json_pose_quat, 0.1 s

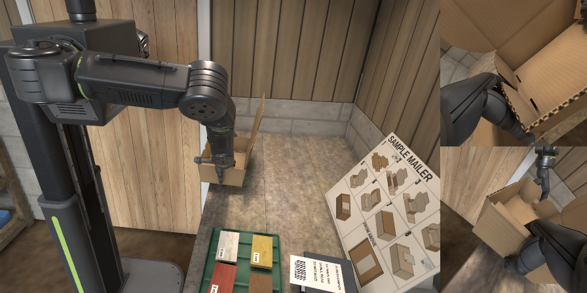R 389 105 869, 0 1 -100, 1 100 1, 28, tips 12 24 102, 17 66 105, 3 63 105, -11 68 102, -23 74 92. L 377 348 873, 0 -5 -100, -100 4 0, 81, tips 12 10 103, 18 -89 104, 3 -89 105, -10 -90 102, -24 -88 86. Base. Camera 465 -686 1440, -9 87 -48, 99 11 2
{"right": {"position": [0.389, 0.105, 0.869], "rotation": [0.001, 0.007, 1.000, 0.005], "gripper": 0.028, "thumb": [0.012, 0.024, 0.102], "index": [0.017, 0.066, 0.105], "middle": [0.003, 0.063, 0.105], "ring": [-0.011, 0.068, 0.102], "little": [-0.023, 0.074, 0.092]}, "left": {"position": [0.377, 0.348, 0.873], "rotation": [0.019, 0.694, -0.720, 0.018], "gripper": 0.081, "thumb": [0.012, 0.010, 0.103], "index": [0.018, -0.089, 0.104], "middle": [0.003, -0.089, 0.105], "ring": [-0.010, -0.090, 0.102], "little": [-0.024, -0.088, 0.086]}, "base": [0.000, 0.000, 0.000]}

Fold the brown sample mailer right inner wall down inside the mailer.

{"right": {"position": [0.389, 0.102, 0.868], "rotation": [0.002, 0.005, 1.000, 0.003], "gripper": 0.012, "thumb": [0.014, 0.045, 0.096], "index": [0.017, 0.045, 0.100], "middle": [0.004, 0.045, 0.100], "ring": [-0.010, 0.064, 0.101], "little": [-0.023, 0.073, 0.093]}, "left": {"thumb": [0.013, 0.011, 0.103], "index": [0.018, -0.089, 0.105]}}
